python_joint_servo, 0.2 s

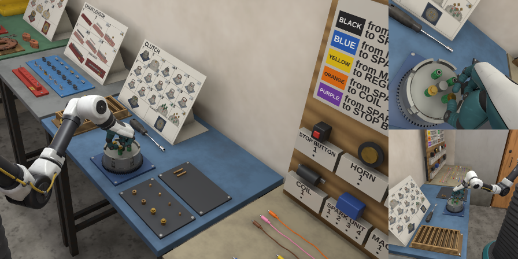R joints 23 6 93 -16 -90 38, 516 -327 952, -6 5 -100, 73 -68 -8, 6, tips 18 33 106, 19 62 108, 7 45 62, -10 42 56, -22 42 51. Torso joints 432. Base. Camera -544 -845 1852, 80 20 -57, 28 -96 7
arm.servo_j([0.393, 0.102, 1.625, -0.279, -1.579, 0.661])
arm.gripper.move(0.006)
arm.move_thumb(0.018, 0.033, 0.106)
arm.move_index(0.019, 0.062, 0.108)
arm.move_middle(0.007, 0.045, 0.062)
arm.move_ring(-0.010, 0.042, 0.056)
arm.move_little(-0.022, 0.042, 0.051)
torso.move(0.432)
base.move(0.000, 0.000, 0.000)

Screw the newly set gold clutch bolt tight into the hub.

arm.servo_j([0.346, 0.250, 1.722, 0.129, -1.503, 0.227])
arm.move_thumb(0.018, 0.033, 0.107)
arm.move_middle(0.007, 0.044, 0.068)
arm.move_ring(-0.010, 0.040, 0.059)
arm.move_little(-0.022, 0.041, 0.052)
